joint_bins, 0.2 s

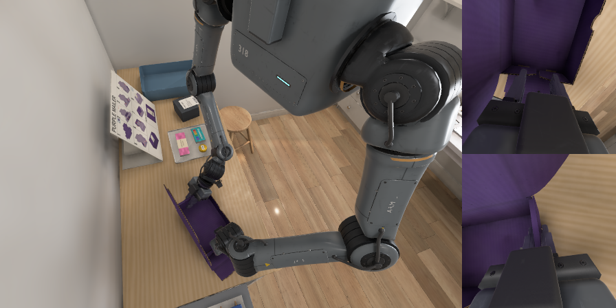R joints 4 17 -85 69 46 -38 52, 308 -81 30, 65 -1 -76, -2 -100 0, 14. L joints 5 30 -44 87 -51 -47 2, 293 143 76, -1 -20 -98, -100 2 1, 50. Torso joints 702. Base. Camera 423 295 930, -38 -44 -81, -80 60 6

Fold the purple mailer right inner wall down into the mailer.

128 129 128 130 129 127 127 27 118 135 130 146 141 122 134 125 128 128 128 128
